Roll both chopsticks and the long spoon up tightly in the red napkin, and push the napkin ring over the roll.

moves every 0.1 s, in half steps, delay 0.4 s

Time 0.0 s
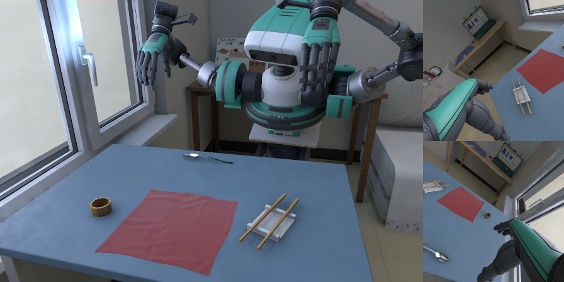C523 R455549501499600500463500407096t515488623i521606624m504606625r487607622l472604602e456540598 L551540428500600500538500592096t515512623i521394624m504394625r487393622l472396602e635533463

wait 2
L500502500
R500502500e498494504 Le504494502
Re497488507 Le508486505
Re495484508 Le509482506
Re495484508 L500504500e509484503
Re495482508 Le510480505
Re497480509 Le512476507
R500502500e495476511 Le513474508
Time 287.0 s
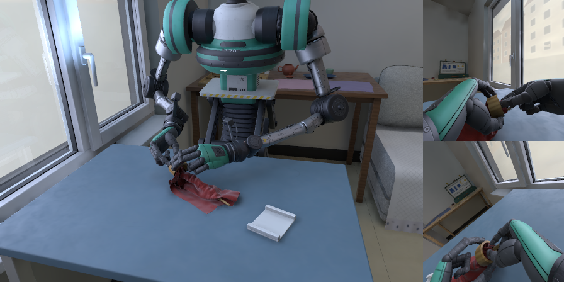C523 R466602454545543422412507453000t515536624i516557626m506544574r490540566l479539560e436577583 L472603451414551502537560570046t515484624i523423625m506423625r489457556l478458551e596581505

Rt500506500i501494499
Rt500507499
Rt500506499i500498499
Rt501508497i501492498m500500499r500500499
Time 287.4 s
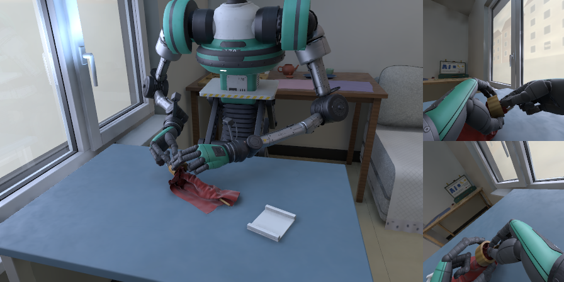C523 R466602454545543422412507453000t515540625i517553626m506544574r490540566l479539560e436577583 L472603451414551502537560570046t515484624i523423625m506423625r489457556l478458551e596581505

R496498501t501512495i502486495m500500497r500500497l500500498
R493496505t502516493i503482493l501500497
R491496505m500500497r500500497
R493496503m500500497r500500497l501501497
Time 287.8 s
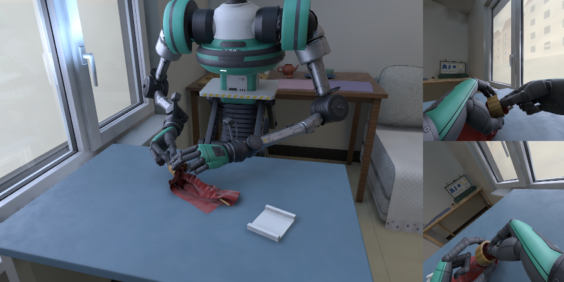C523 R466602454545543422412507453000t514541625i516554626m506544574r490540566l479539560e436577583 L472603451414551502537560570046t515484624i523423625m506423625r489457556l478458551e596581505

R493496503m500500497r500500497
R491496504m500500497r500500497l500500498
R491496504m500500497r500500497l500500498
R491496504t503514495i502486495m500500497l500500498
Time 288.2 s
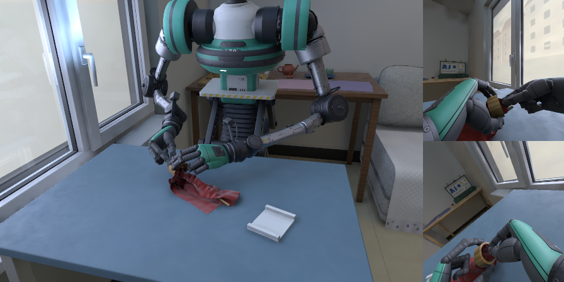C523 R464601455545543422412507453000t514541625i517552626m506544571r490540563l479539557e435576584 L472603451414551502537560570046t515484624i523423625m506423625r489457556l478458551e596581505

R491496505m500500497r500501497l500501498
R493496505t504514495m500500497l500501498e488492502
R496498501t504515495
Ri502486495m500501498r499501499
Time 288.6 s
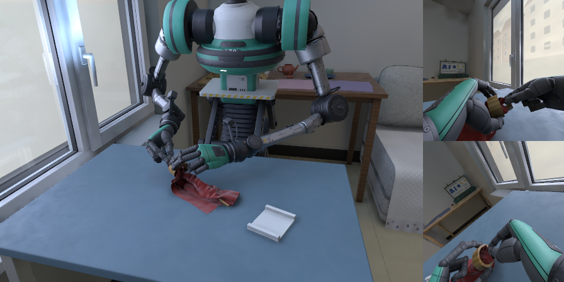C523 R462600456545543422412507453000t512541624i517551625m506544567r491540560l479540554e433574585 L472603451414551502537560570046t515484624i524423625m506423625r489457556l478458551e596581505

Rt504516495l500501499
Ri503486494r499501499
Rt505517494i503485494r500501499
Rr500502499
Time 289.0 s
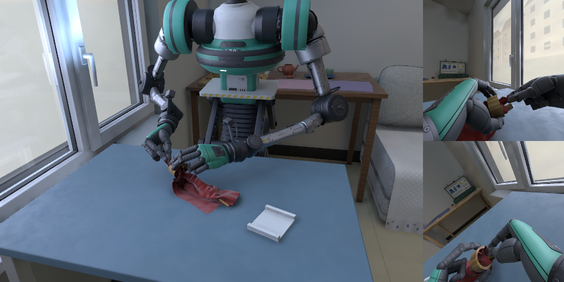C523 R461600456545543422412507453000t512541624i517550625m506544564r491541557l479541552e432573585 L472603451414551502537560570046t515484624i524423625m506423625r489457556l478458551e596581505

hold
Rt506516495i501486494
hold
hold
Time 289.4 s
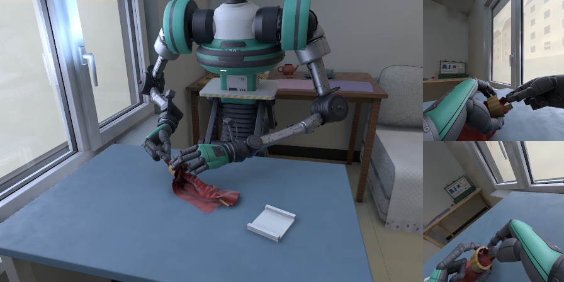C523 R461600456545543422412507453000t511543624i520549625m506545563r490542556l478542551e432573585 L472603451414551502537560570046t515484624i524423625m506423625r489457556l478458551e596581505

Rt508512497i502491496 Lt500482497m500509497
Rt508507499i501496499
Rm500500501r500500501l500500501
Rt507508498i500495498
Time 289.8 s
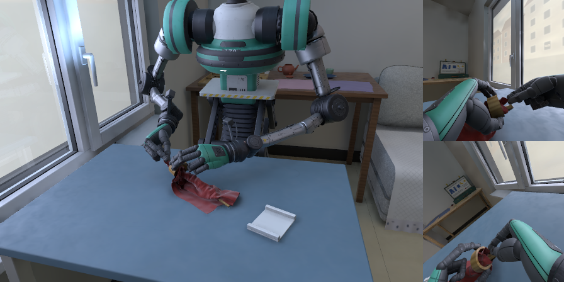C523 R461600456545543422412507453000t508544624i517547624m506545563r490543556l478542551e432573585 L472603451414551502537560570046t515484624i524423625m506423625r489457556l478458551e596581505

Rt508510497i501493497
Rt507499501i499505502
Rt507498501m500499505r500498504l501498503
Rt508512496i501489495m500498506r500498505l501498504
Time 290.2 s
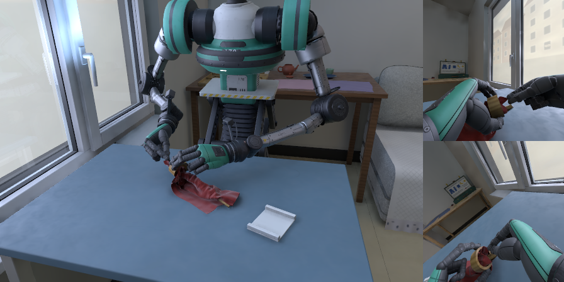C523 R461600456545543422412507453000t508545624i518546624m506545563r490543556l478542551e432573585 L472603451414551502537560570046t515484624i524423625m506423625r489457556l478458551e596581505

Rt508516495i502486494m500499503r500499502l501499501
Rm500500498r500501498l500501498
Ri500491496
Rm500500497r500501497l500501498
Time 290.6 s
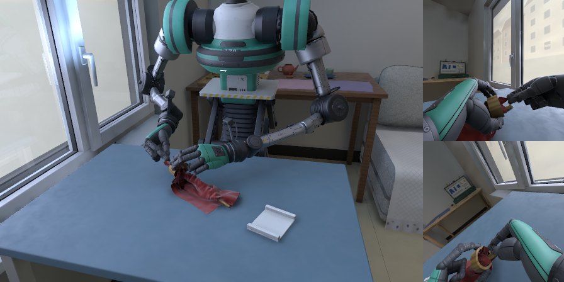C523 R461600456545543422412507453000t508545624i518547624m506544566r490542559l478541553e432573585 L472603451414551502537560570046t515484624i524423625m506423625r489457556l478458551e596581505

Rt507497501i498508503r500500499
Ri499508503m500499502r500499503l501499503
Rm500499505r500498505l501498505
Rt506498501i500506502m500499506r500499506l501498505
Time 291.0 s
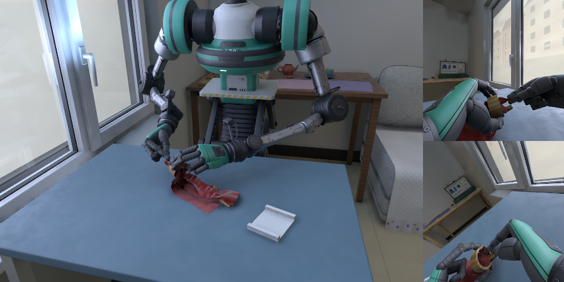C523 R461600456545543422412507453000t508546623i518543623m506545567r490542558l478541553e432573585 L472603451414551502537560570046t515484624i524423625m506423625r489457556l478458551e596581505

Rt506497501m500500505r500499505l500499504
Ri500506502m500500503
Rt505497501m500500502l500500502
Ri501505502r500500501
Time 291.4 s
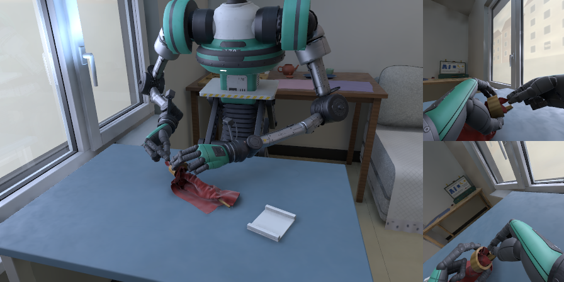C523 R461600456545543422412507453000t508545623i518546624m506544569r490541561l479540556e432573585 L472603451414551502537560570046t515484624i524423625m506423625r489457556l478458551e596581505

Rt505498501m500500501
hold
Rt504498500
Rt504501499i501502500m500500499r500500499l500500499 Lt502482497m500509498
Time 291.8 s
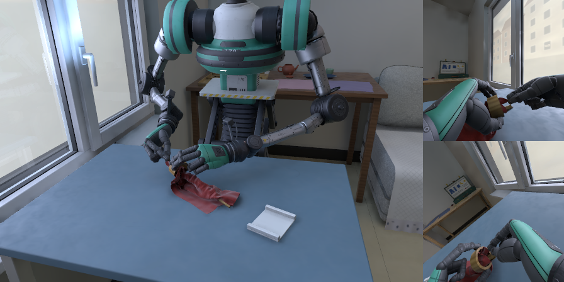C523 R461600456545543422412507453000t508545623i519546624m506543573r490540565l479539559e432573585 L472603451414551502537560570046t515484624i524423625m506423625r489457556l478458551e596581505

Rm500500497r500500497l500500498
R494498502i501502501l500500497
R489496506t503500500m500500497r500500497
R488494507m500500497r500501498l501501498
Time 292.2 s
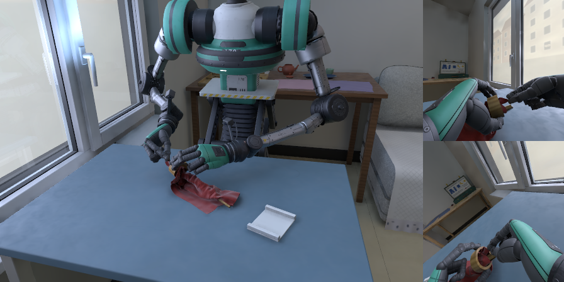C523 R461600456545543422412507453000t509545622i519546624m506543574r490540566l479539559e432573585 L472603451414551502537560570046t515484624i524423625m506423625r489457556l478458551e596581505

R487494505
R487494505t503498501i500505502m500500499l500501500
R487494505m500500502r500500501l500500501
R485492506
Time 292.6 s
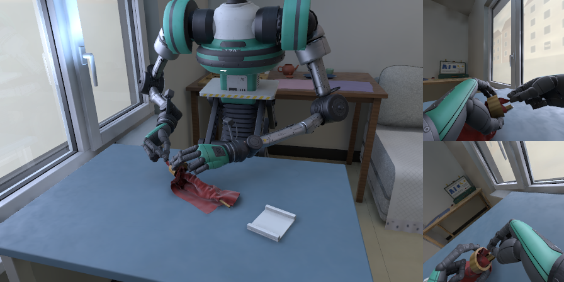C523 R460599457545543422412507453000t509546622i520546624m506544570r490540562l479539556e431572586 L472603451414551502537560570046t515484624i524423625m506423625r489457556l478458551e596581505

R486492508m500500502r500500502l500499501
R491496505m500500501
Rm500500501l500500501
Rm500500501
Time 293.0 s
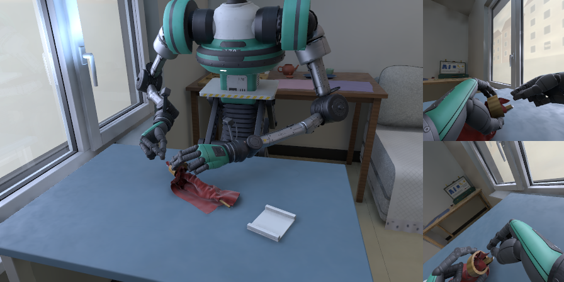C523 R457598458545543422412507453000t509545622i520547624m506543570r490541562l479540556e428570587 L472603451414551502537560570046t515484624i524423625m506423625r489457556l478458551e596581505

Rt503498500i501504501
hold
Rt502498500i501503501
Rt502500500i501503501m500500499
Rt502501500m500500498r500500499l500500499
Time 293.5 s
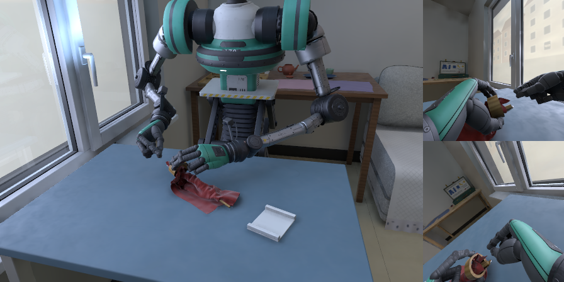C523 R455598459545543422412507453000t509545622i520547625m506543572r490541564l479540558e428569588 L472603451414551502537560570046t515484624i524423625m506423625r489457556l478458551e596581505

R489500506498498490500t502499501i501504502m500500499 L496504501502498489500
R477500513495494474500t502497501i501507502m500500501r500499501l500500501 L493510503503492475500
R470500516494492466500t502489502i500512503m500500504r499500502 L491512504503488469500
R468498516493490464500t502492501i499510502l501499502e491474527 L491514504504486464500
R468498516491490465500t501490501i497510501r500500502l500500501e499480526 L491516504504486464500
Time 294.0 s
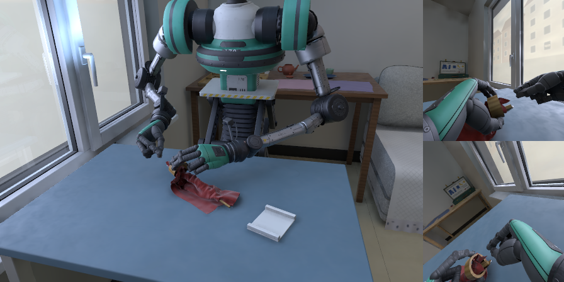C523 R454597459547541422412509453000t509544621i521546624m506543570r490541563l478540557e427568589 L472603451416554502539559571046t515484624i524423625m506423625r489457556l478458551e596580503

R468498516491492465500t501497501i497505500l500500501e495480521 L491516505504486464500
R470498516491492465500t501494501i497506499l500500501 L488512507504490471500e472490466
R470500516491492465500t502499500i498501499 L482508509501492480500e470496477
R468502516493492464500t502494500i498506499 L479504512500494489500e472504493
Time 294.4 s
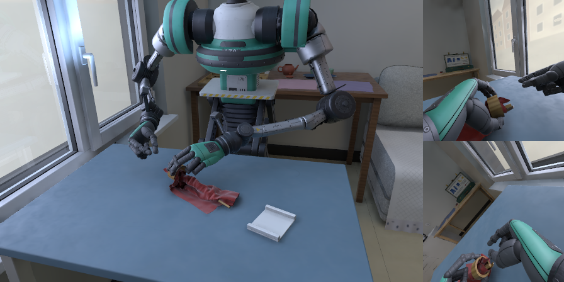C523 R448597463560522424421529446000t511535623i520558627m506543574r490541565l479539559e425563594 L470607451432573496545546577046t515484624i524423625m506423625r489457556l478458551e596576493

R470500518493490464500t502499500i499501500e470472494 L477500517500496496500
R470500518491490465500t501494501i499506500e468472489 L475498518
R470500516491492465500t501494501i499506500e468476484 L472498517502498499500
R478500510495494474500 L472498517502496499500
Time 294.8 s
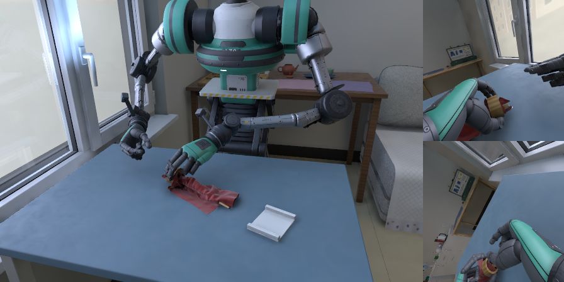C523 R442596467568500427434545439007t513531624i517562626m506543574r490540566l478539560e421558596 L467610453444583493546538580046t515484624i524423625m506423625r489457556l478458551e590575489

Ri499503500 L474498516
Ri499501500 L475498518500498500500
L475500518500498500500
L482498513500498500500
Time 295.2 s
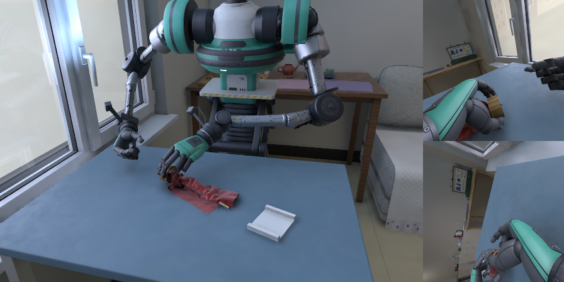C523 R436595470570479431450555433017t514524625i516569626m506544574r490540566l478539560e415553593 L461610457445583493545536582046t515484624i524423625m506423625r489457556l478458551e584578490

hold
hold
hold
hold
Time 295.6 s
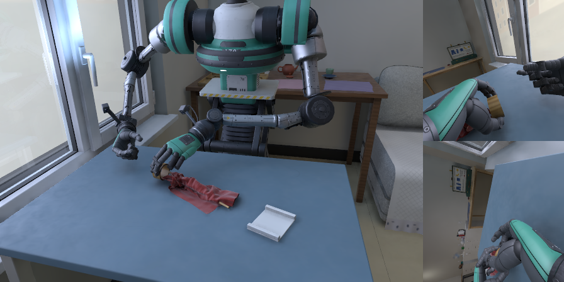C523 R436595470570479432451555433019t515523625i515570626m506544574r490540566l478539560e415553593 L456609461446584492543536583046t515484624i524423625m506423625r489457556l478458551e578580493

hold
Rt500498500i500503501m500500502
Rt500490501i501513502m499501514
Rt500477501i503525501m498518538
Rt500470499i506529498m499548547
Rt501474497i505522496m499560535
Ri506512497m502545514 L500500500
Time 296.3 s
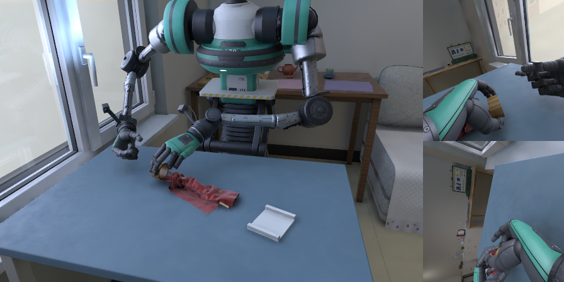C523 R436595470570479432451555433020t515522625i515572626m506543575r490540566l478539560e415553593 L456609461446584492543536583046t515484624i524423625m506423625r489457556l478458551e578580493

Rm502523501
hold
hold
hold
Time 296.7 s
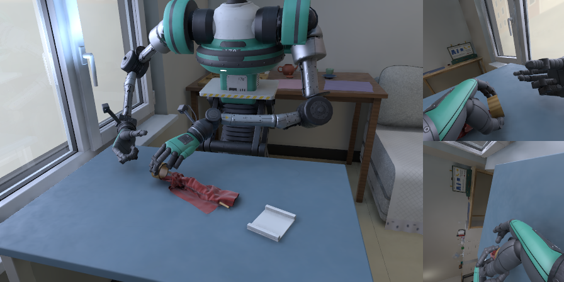C523 R436595470570479432451555433091t515492624i521603625m504593626r490540566l478539560e415553593 L456609461446584492543536583046t515484624i524423625m506423625r489457556l478458551e578580493

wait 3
Rt500503501i500497501m500497500 L493486505
Rt500506501i500494501 L488472507499500503500
Ri500494501m500495500 L491462504489498511500
R502498499t500506501i500494500m500495500 L496456501479496519500
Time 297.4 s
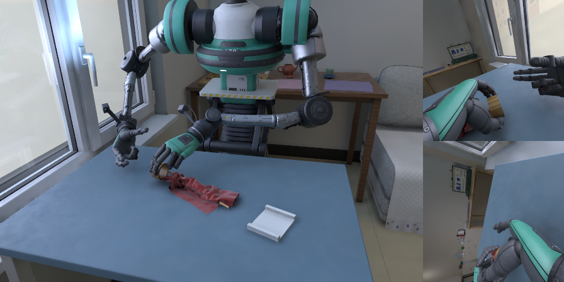C523 R436595470570479432451555433096t515488623i524606624m506606625r490540566l478539560e415553593 L456609461446584492543536583046t515484624i524423625m506423625r489457556l478458551e578580493

R513500495m500495500 L500452500475494524500e513512529
R524504489t500505500i500496500m500495500 L502454499477496524500
R528506483t500502500i500499500m500499500 L502474499485498516500
R530506482t500506501i500497501m500497500r500500499l500500499 L500492500
